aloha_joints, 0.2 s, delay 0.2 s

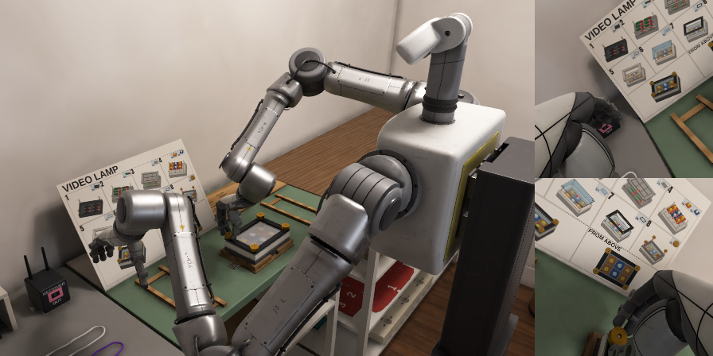R joints 104 12 -110 91 -117 67 -57, 556 89 78, 2 0 -100, 98 -18 2, 19, tips 15 32 134, 26 68 136, 7 67 135, -11 43 71. L joints 9 46 6 128 42 -93 25, 541 439 162, 0 -1 -100, -100 0 0, 104, tips 7 24 126, 25 -126 126, 7 -126 127, -11 -127 123. Torso joints 796. Base. Camera -246 914 830, 56 -70 -45, -78 -63 1
[0.158, 0.808, 0.099, 2.226, 0.727, -1.622, 0.437, 1.00, 0.007, 0.024, 0.126, 0.025, -0.126, 0.126, 0.007, -0.126, 0.127, -0.011, -0.127, 0.123, 1.821, 0.218, -1.917, 1.593, -2.036, 1.171, -0.994, 0.19, 0.015, 0.032, 0.134, 0.026, 0.068, 0.136, 0.007, 0.067, 0.135, -0.011, 0.043, 0.071, 0.796, 0.000, 0.000, 0.000]

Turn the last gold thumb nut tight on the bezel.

[0.157, 0.808, 0.100, 2.226, 0.727, -1.622, 0.437, 1.00, 0.007, 0.023, 0.126, 0.025, -0.126, 0.126, 0.007, -0.126, 0.127, -0.011, -0.126, 0.123, 1.812, 0.190, -1.904, 1.546, -1.978, 1.241, -0.935, 0.00, 0.019, 0.064, 0.122, 0.024, 0.053, 0.131, 0.006, 0.054, 0.129, -0.011, 0.043, 0.068, 0.796, 0.000, 0.000, 0.000]
